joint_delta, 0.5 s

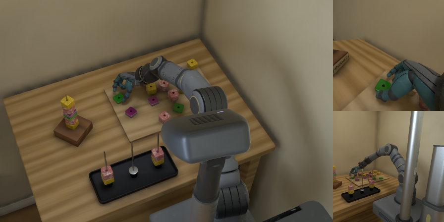R joints 13 47 15 75 44 36 -40, 633 102 42, -12 48 -87, 97 23 0, 29, tips 13 11 105, 12 67 105, 5 37 62. Torso joints 455. Base. Camera -440 434 1368, 56 -27 -79, -41 -91 2

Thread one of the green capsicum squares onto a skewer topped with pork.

R505518510505507481479498t500503500i500498500m500500500 B500500500
